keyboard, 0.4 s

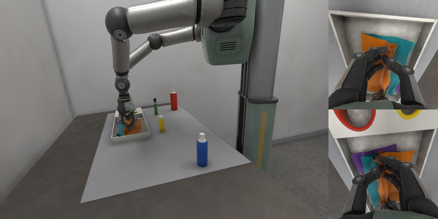R -266 343 994, 1 100 1, 97 -1 23, 0, tips 0 -5 143, 23 1 144, 0 12 148, -23 3 145. L -223 344 828, 1 100 -1, -97 0 -23, 0, tips 0 5 143, 23 -1 144, 0 -12 148, -23 -4 145. Base. Camera 394, -2 30 95, 100 8 0

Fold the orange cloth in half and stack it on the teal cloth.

R> a6 f6 s2 L> a5 f4 s2
